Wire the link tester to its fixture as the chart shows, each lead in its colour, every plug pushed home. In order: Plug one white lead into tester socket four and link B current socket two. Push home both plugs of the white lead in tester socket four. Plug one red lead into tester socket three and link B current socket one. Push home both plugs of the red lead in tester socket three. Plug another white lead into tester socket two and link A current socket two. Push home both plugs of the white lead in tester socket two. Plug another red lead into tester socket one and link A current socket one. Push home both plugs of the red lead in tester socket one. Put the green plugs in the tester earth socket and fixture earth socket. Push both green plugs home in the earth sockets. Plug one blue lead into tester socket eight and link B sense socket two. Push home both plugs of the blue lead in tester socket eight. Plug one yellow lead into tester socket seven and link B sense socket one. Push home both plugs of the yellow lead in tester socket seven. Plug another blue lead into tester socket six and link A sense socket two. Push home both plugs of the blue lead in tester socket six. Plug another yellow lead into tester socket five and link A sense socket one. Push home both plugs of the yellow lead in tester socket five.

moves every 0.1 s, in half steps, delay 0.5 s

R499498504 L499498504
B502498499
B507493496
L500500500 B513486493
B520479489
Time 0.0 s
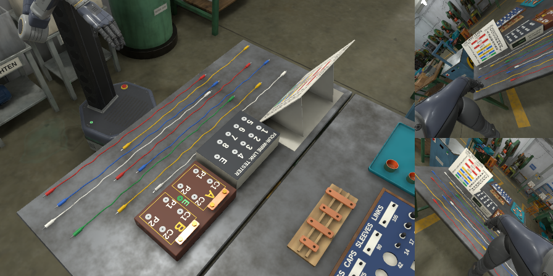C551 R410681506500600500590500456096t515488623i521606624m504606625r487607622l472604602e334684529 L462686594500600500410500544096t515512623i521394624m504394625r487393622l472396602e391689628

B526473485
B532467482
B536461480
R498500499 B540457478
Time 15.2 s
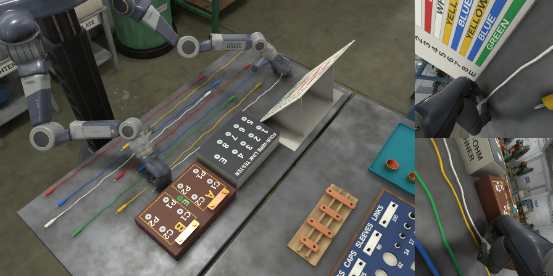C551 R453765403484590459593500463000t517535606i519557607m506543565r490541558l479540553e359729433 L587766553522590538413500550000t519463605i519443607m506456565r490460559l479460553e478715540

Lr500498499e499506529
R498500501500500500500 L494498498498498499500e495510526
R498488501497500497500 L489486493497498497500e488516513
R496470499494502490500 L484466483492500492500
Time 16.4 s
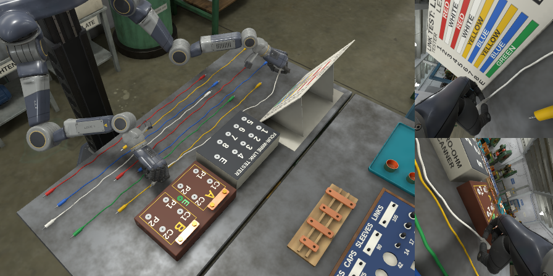C551 R453751401500587451588477458001t517535606i521556608m506546562r490544555l478542550e353731436 L580751544538590523416523548000t518464605i518443607m506455562r490457556l478458550e465730548

R470442459493520457500t503519489i504483488 L436442421464502478500
R469448454498516460500t503521487i504481486 L435448418467500485500
R465452451502514463500t502517490i503484489r500501499 L433452418467498491500
R462456448507512467500t501512494i502488493m500500499 L431456417468498496500
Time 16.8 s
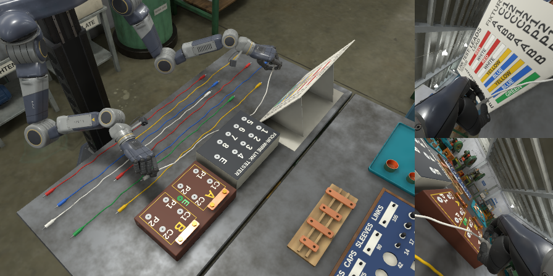C551 R449733393523575438563440450000t517535606i519556608m506545562r490543556l478542550e347738446 L567733526563577496429560538000t517463605i519443607m506454562r490457556l478458550e449740547

R461458446511512468500t501508496i501490494 L429458417468498502500t502485492i504517488
R459462444515510469500i500490494 L427462416469498506500t501489495i502513491
R457464443516508471500e488488476 L429464417470496511500t501493497i502510494m500500499r500500499
R457466443518506472500 L429468417469496515500t500494497i501509494
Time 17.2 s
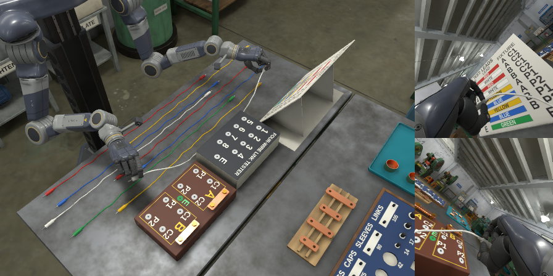C551 R443722382537566435536425444000t517536606i520556608m506545563r490543555l478542550e345740451 L553722507571567478436574521000t517463605i519443607m506454562r490457556l478458550e436743545

R456468441521504475500 L428468414471496517500t501493497
R458470439523504475500 L430470415470498519500t501490496i502511493m500500501
R460470440524504473500 L432470413470498519500t502488494i503513491r500500501
R463472436526504472500e485468457 L437472411468496520500t502490496i503511493
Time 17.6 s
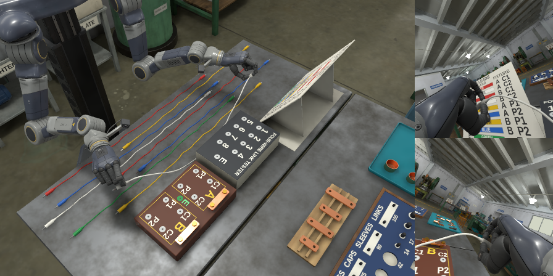C551 R434713370547564439515427434000t517535606i518556608m506545562r490544555l478542550e343739448 L537714487568564464432573502000t517464605i520443608m506454562r490457555l478458550e428744540

R466470433526502472500 L442472406467498524500t501494498i502509494r499500500
R474472429529502470500 L452474402464498526500
R487474426534502468500t502510496i502489493m500500501r499500500 L465474398464498528500t502494498
R508476425535500468500 L493478397461500529500
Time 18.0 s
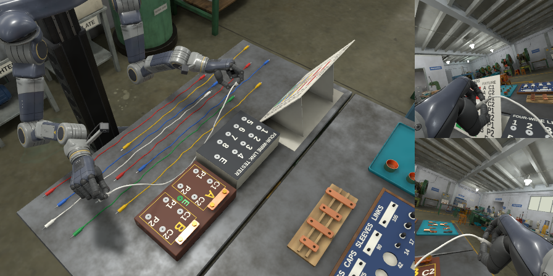C551 R426707356559563450499439421000t517535606i518556608m506545562r490544555l478542550e341735441 L521707467560563451423562485000t517464605i519443607m506454562r490457555l478458550e425741532

R530480427535500468500t503512494i503487491 L528484402461502531500t502492496
R551488433535498470500t503514493i504485490e542438445 L559492410463504529500t502489495i502511493l500500501
R570494440532496473500t503516491i504484488e553436450 L581496422467504529500t502487494i502513492
R582498448527498478500t503518490i504482487e569436458 L591498429473504524500t502485493i503514490
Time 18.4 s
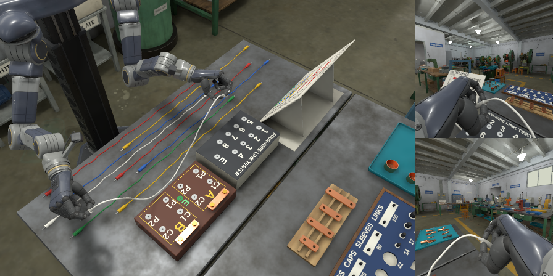C551 R422702342571559462487458410000t517536606i518556608m506545562r490544555l478542550e339726430 L512702447551559437414542471001t517465606i519443607m506454563r489457555l478458550e422734517

R593500455521498483500t503520488i504481485e584434466 L593498432476504519500t503484491i503516488l501500500
R600508475513500489500e586442482 L583504439484502512500t503483490i502518486
R602522505t503519489i504481485 L566516454
R596540536 L545528473i504518487
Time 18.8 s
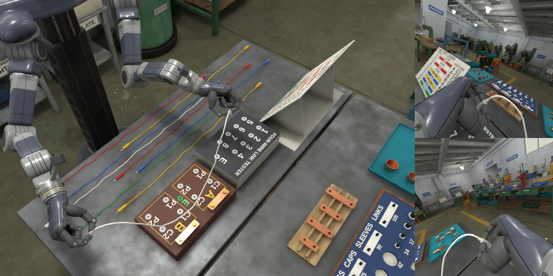C551 R435699325585549480482490402000t517536606i519556608m506545563r489544555l478542550e348712418 L525700423535549420407510465000t517464605i520443607m506454563r489457556l477458551e430720502

R583556560 L523542490
R572564573499502502500t503517490i504482486 L508548502500502500500
R562566579t502513494i503485490m500500499 L499552510t502485492i504516488
R548570583499500502500t502508497i502489493r500500499e517550536 L487556517502500501500t502489495i503513491m500500499
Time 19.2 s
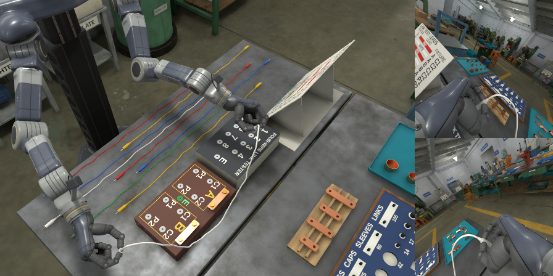C551 R454702321588544484483500402000t517536606i519556608m506545563r489544555l478542550e365701414 L539701410531544416406500466000t518464605i519443607m506454563r489457556l478458551e444704496

R535576586501500502500e506554541 L472560528t501494498i502509494r500499499l500499499
R511574582501500502500r501500500e494558544 L454562541502500501500
R484566568499500502500m500500501e476560543 L440560554502502501500l501500500
R468558551 L438558554t501492497m500500501r500500501l501501501
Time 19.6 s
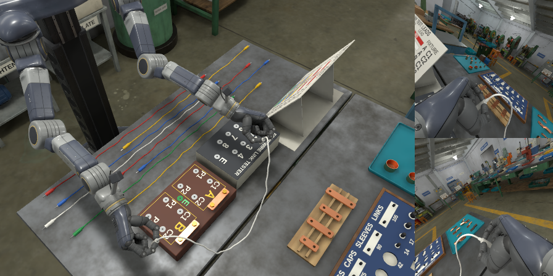C551 R471715335588545483482500402000t517536606i519556608m506545562r489544555l478542550e373709421 L542711409530545416406500466000t518464605i519443607m506454563r489457556l478458551e447705498

R468556535t501511495i502488491r499500500 L451556543t501489495i503511492
R476548519500500500500t501510495 L469550529502500501500t501487494i503513491
R487538509t501508496i501490492 L485540517t501488494i503512491
R493524504 L494524509t500493497i502508494m500500499r500500499
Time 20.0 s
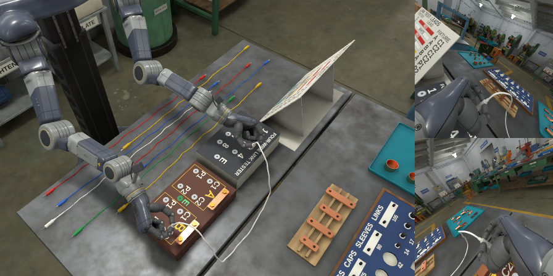C551 R473731351587547483481500402000t517535607i519556608m506545562r490543555l478542550e370723430 L533725417529546416406500467001t518465606i519443607m506454562r489456555l478457550e437720504

hold
hold
Lm500501501
hold
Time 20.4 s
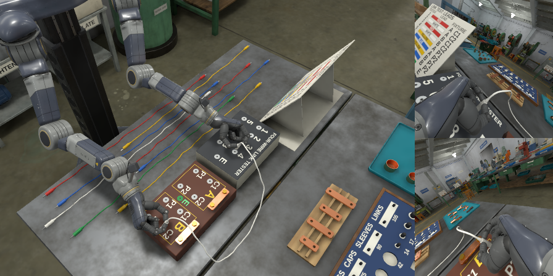C551 R468742356587547483481500402000t517536606i520556608m506545563r490543555l478542550e365730436 L525736423529547417406500467000t519464606i519443607m506454563r490456556l478458551e431729511

hold
hold
L501498504
R501498504
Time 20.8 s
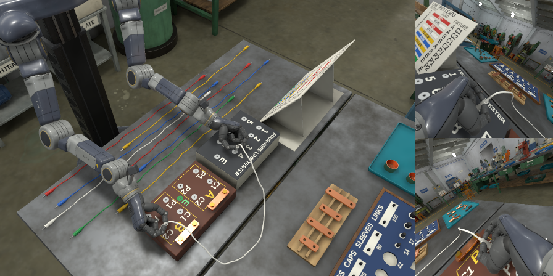C551 R468744356587547483481500402000t517535606i519556608m506545563r490543555l478542550e365730437 L525737423529547417406500467000t518464606i519443607m506455562r490456555l478458551e430729512

L501500504
hold
hold
hold
R511504497504500516500 L501502496506500502500
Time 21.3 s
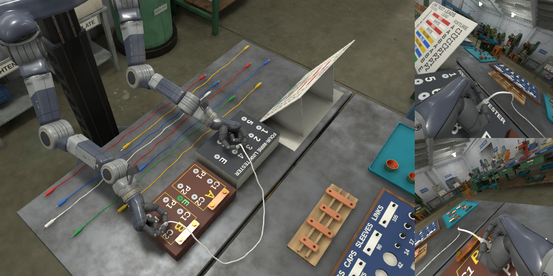C551 R468743356587547483481500402000t517535606i519556608m506545563r490543555l478542550e365730437 L525737423529547417406500467000t518464606i519443607m506455563r490456555l478458551e430729512

R522510494505500528500 L504506493512500503500
R518508496503500521500t501510496i502489492 L503506495
R506506502t501508497i502489493 L502504501
R499500504 L499502504
R495498505t502508497
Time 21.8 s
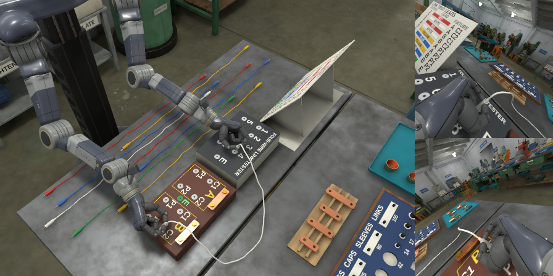C551 R469745356585551484481500402000t517535606i519556608m506545563r490543555l478542550e367729435 L525738423529549418406500467000t518464606i519443607m506455563r490456555l478458551e431729511

R495500503 L499502504
R498502501 L499502504
R497504503499500502500t504509496 L498506506501500502500
R493506504501500502500 L498508506
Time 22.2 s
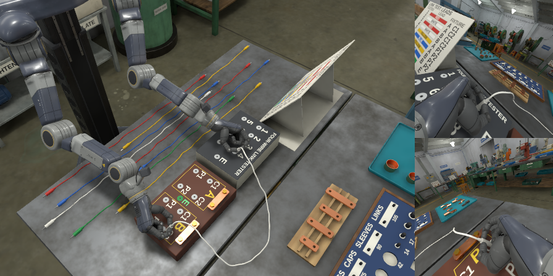C551 R471747355579559485481500402000t516535606i525554607m506545563r490543555l478542550e370726433 L526739422528552419406500467000t518464606i519443607m506455563r490456555l478458551e432727510

R488504505501500502500 L497508510502500501500t500492497i502510494
R484502504499500502500t505510496i495490492 L494508513502500499500t500490496i502512493
R480502505t505512494i495488490 L491508516503502497500t500488494i502513491
R476504506499500502500t506514493i497485487e479508501 L493510519t500486493i501515490
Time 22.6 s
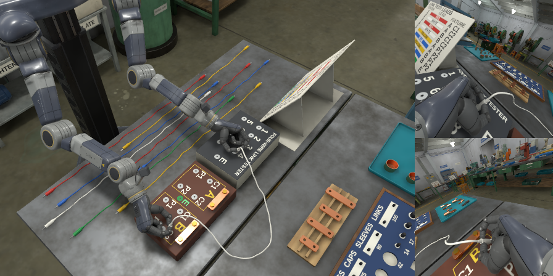C551 R470747355579559485481500402000t516536607i526554607m506545563r490543555l478542550e370726433 L526740422528552419406500467000t518464606i519443607m506455563r490456555l478458551e432727510

R481498507498498499500t504513494i502486490 L495512517502500499500t500484491i502516488
R486498507t502508497i501490493m500500499 L496514515t501482490i503518487
hold
Rt500510496
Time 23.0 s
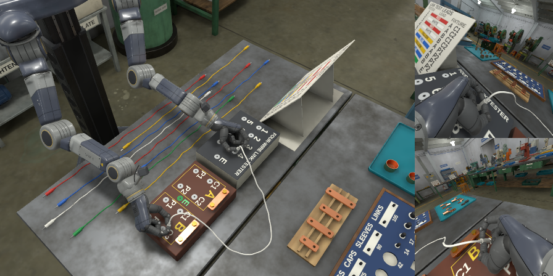C551 R468747356579560485481499402000t517536607i522555608m506545563r490543555l478542550e367727434 L525740424528552420405501468000t519464606i521443607m506455563r490456555l478458551e431729512

Rt500509496m500500501
hold
hold
Rt500510496
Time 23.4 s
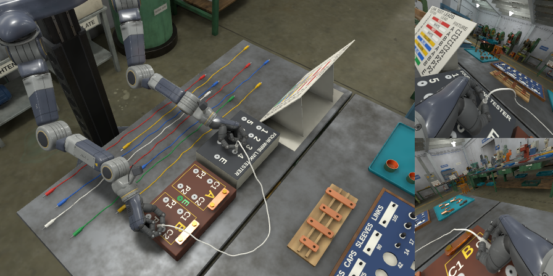C551 R464748357579560485482499402000t520535607i519555608m506545562r490543555l478542550e364729435 L525740426529552420405504468000t520464606i519443607m506455563r490456555l478458551e430730513

Rt500512494i503488491
Rt500514493i503486490
Rt501516491i504484488
Rt501518490i504483486
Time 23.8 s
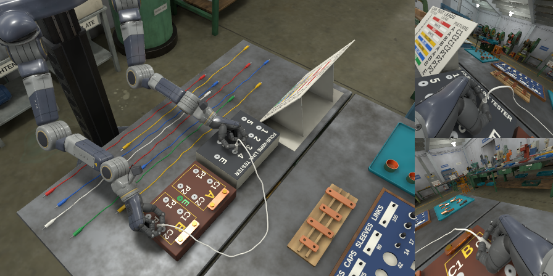C551 R464748357579560485482499402000t520535607i519555608m506545563r490543555l478542550e364729435 L525740426529552420405504468000t520464606i519443607m506455563r490456555l478458551e430730513

Rt501520489i505481485
Lt498483490
L497510503
hold
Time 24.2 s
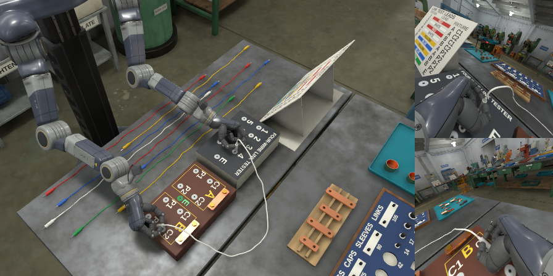C551 R464748357579560485482499402000t520535607i519555608m506545563r490543555l478542550e364729435 L525740426529552420405503468000t521464606i519443607m506455563r490456555l478458551e430730513

hold
Rt500515492i504484488m500500499
Rt499510496i503488492r500501499
Rt498508497i502490493
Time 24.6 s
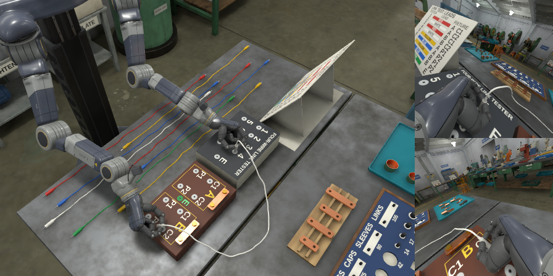C551 R464748357579560485482499402000t520536606i519556608m506545563r490543555l478542550e364729435 L524741426529553420405503468000t520464606i519443607m506455563r490456555l478458551e430731513

hold
Rt499511495i503487491r500499501
R499496502t499514493i503485489m500500501 L499496504
R499492502t500516491i504484487 L501486502
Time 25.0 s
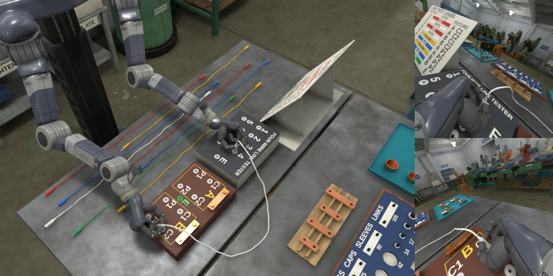C551 R464748357579560485482499402000t520535607i519556608m506545562r490544555l478542550e364729435 L524741426529553420405503468000t520464606i519443607m506455563r490456555l478458551e430731514

R499486502i504484488 L501480502500502500500t498484491i504517487
R499482502t499510495i502488491m500500499r500501499 L501480504t498489494i503514490m500499499
R499486504t499508497i502489493 L499486504t498494497i502510493l500499499
Ri502489492 Lt500495498i502509494l500499500
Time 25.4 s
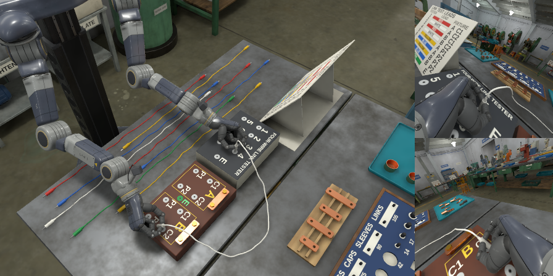C551 R464748357578560485482499402000t519535607i519556608m506545562r490543556l478542550e364729435 L524740426529553420405503468000t519464606i519443607m506455563r490456555l478458551e430730513

hold
R499498502
hold
hold
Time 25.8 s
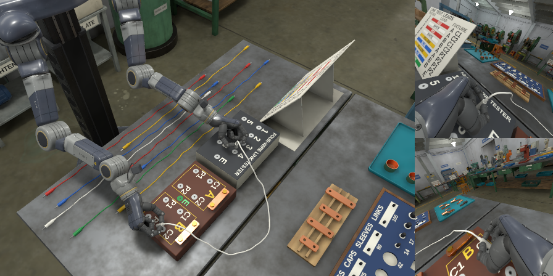C551 R464745357579560485482499402000t518535607i521556608m506545562r490544555l478542550e364729434 L525737426528553420405503469000t516464606i519443607m506454562r490456555l478458550e430730513

Rt503508496m500500501
hold
hold
Lt502493497m500501501l501501500
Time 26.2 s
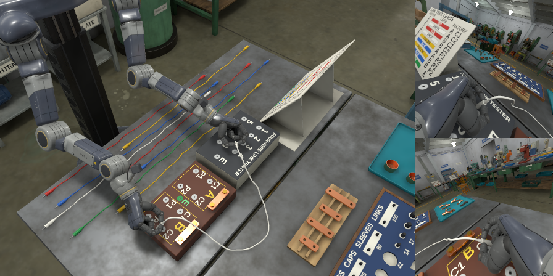C551 R464745357579560485482499402000t516535607i522555608m506545562r490544555l478542550e364729434 L525737426528553420405503469001t516465606i520443607m506454562r490456555l478457550e430730513

hold
hold
hold
Rt504509496
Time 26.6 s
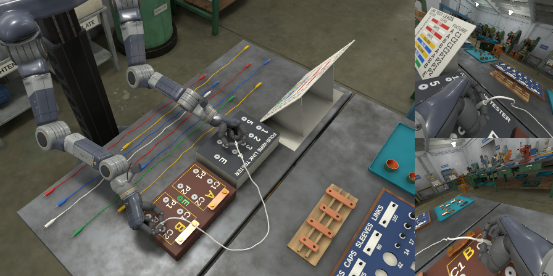C551 R464745357579560485482499402000t516535607i522555607m506545563r490544555l478542550e364729434 L525737426528553420405503469001t516465606i520443607m506454562r490456555l478457550e430730513

hold
hold
hold
hold
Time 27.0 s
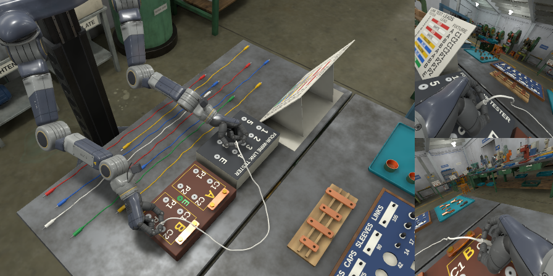C551 R464745357579560485482499402000t516535607i522555607m506545563r490544555l478542550e364729434 L525737426528553420405503469001t517465606i520443607m506455563r490456555l478458550e430730513

hold
hold
hold
hold
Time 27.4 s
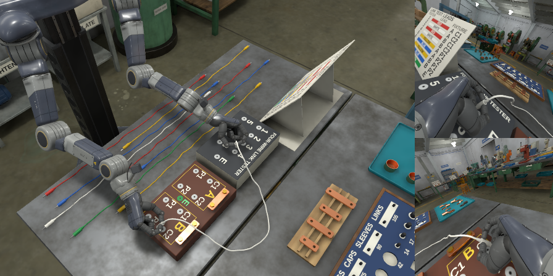C551 R464745357579560485482499402000t518535607i522555607m506545563r490544555l478542550e364729434 L525737426528553420405503469001t517465606i520443607m506455563r490456555l478458550e430730513

hold
R508498502 L498500499496498501500t503492497
R515500504502502501500 L497502495493498502500
R519500505504504499500 L495502495491500502500
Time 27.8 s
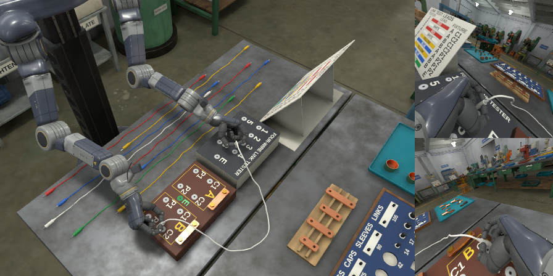C551 R464745357579560485482499402000t518535607i522555607m506545563r490544555l478542550e364729434 L525737426528553420405503469001t517465606i520443607m506455563r490456555l478458550e430730513

R520502503 L495502495491500502500
R518502503502502501500 L495504497491498502500
R515500504504502501500 L495502497491498502500
R510498503 L496500499
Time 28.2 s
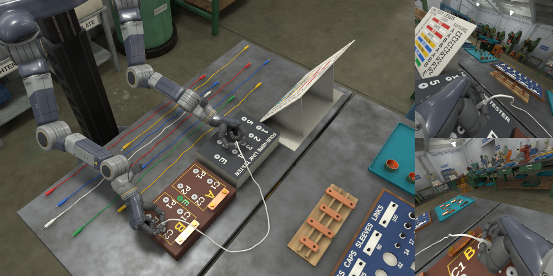C551 R466745357578560485482499402000t518535607i522555607m506545563r490544555l478542550e365728434 L524738425528551419405501468001t518465606i520443607m506455563r490456555l478458550e430730513

hold
L499498502
hold
Rt504510496i499490494
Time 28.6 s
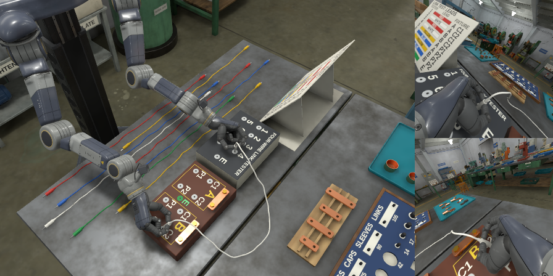C551 R470746357578560485480502402001t518535607i522555607m506545563r490544555l478542550e369726433 L523738424528546416406498467001t518465606i520444607m506455563r490456555l478458550e429730513

R497498503501500498500 L503498503501500502500
R495498503 L507498504503500503500
R498500501 L505500503
R499500502498500499500
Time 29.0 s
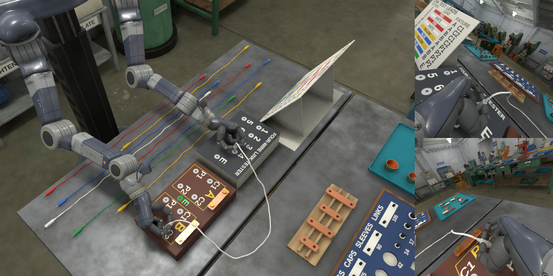C551 R470746357578561485480502402001t518535607i522555607m506545563r490544555l478542550e370726433 L523738423528546416406498467001t518465606i520444607m506455563r490456555l478458550e429730513

R499500502 L499502504
R497500503 L499502504
R497500503
R497500503 L499502504
